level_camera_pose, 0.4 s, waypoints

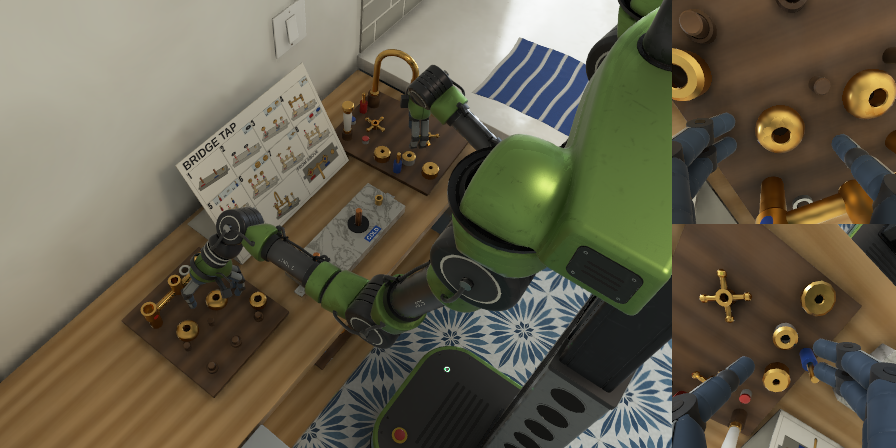R 200 1145 1059, 0 100 0, 9 0 -100, 52, tips 0 -35 145, 12 34 147, -12 34 147. L -277 1217 634, -9 99 -5, -88 -11 -45, 85, tips 0 52 146, 12 -51 147, -12 -50 147. Base. Camera 1262, 0 83 56, 100 0 0
R550786515500600500509500400052t500500500i500500500m500500500 L431804409491599495412489455085t500500500i500500500m500500500 B500500500

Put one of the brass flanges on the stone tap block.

L431807409491599495411490455057t500487491i500514491m500513490
